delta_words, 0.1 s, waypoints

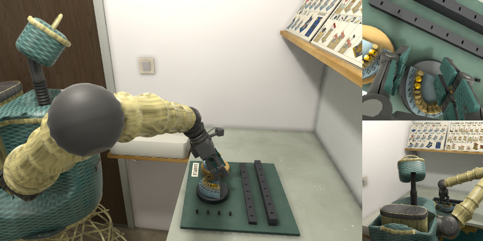R 119 552 800, 47 88 2, 3 0 -100, 50. Base. Camera 646, -1 40 91, 100 4 0

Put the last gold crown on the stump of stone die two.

R up 5 away 1 tipaway 0 B500500500
